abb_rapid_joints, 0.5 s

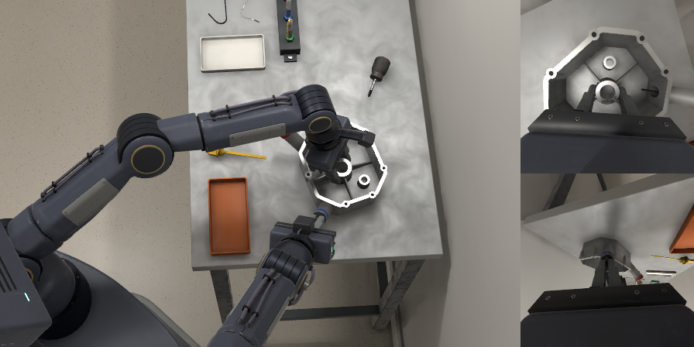R joints -33 9 -30 122 -17 8 161, 498 -177 900, 68 20 -70, -46 87 -19, 4. L joints -23 73 15 31 -20 74 -41, 639 -124 830, 9 -29 -95, -96 -29 0, 41. Torso joints 369. Camera 44 -463 2459, 27 26 -93, 67 -74 -1
T_ROB_R: MoveAbsJ [-33.2,8.5,-29.7,121.9,-17.4,8.2,161.5], vmax, fine, tool0;
T_ROB_R: g_MoveTo 4.5;
T_ROB_L: MoveAbsJ [-23.4,73.2,15.3,30.8,-20.4,74.1,-41.5], vmax, fine, tool0;
T_ROB_L: g_MoveTo 41.4;
Set_torso [368.5];

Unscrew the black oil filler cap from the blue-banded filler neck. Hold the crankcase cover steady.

T_ROB_R: MoveAbsJ [-23.7,7.8,-19.7,121.8,-23.2,9.1,114.9], vmax, fine, tool0;
T_ROB_R: g_MoveTo 0.5;
T_ROB_L: MoveAbsJ [-23.3,73.3,15.4,30.6,-20.3,74.4,-41.7], vmax, fine, tool0;
T_ROB_L: g_MoveTo 26.4;
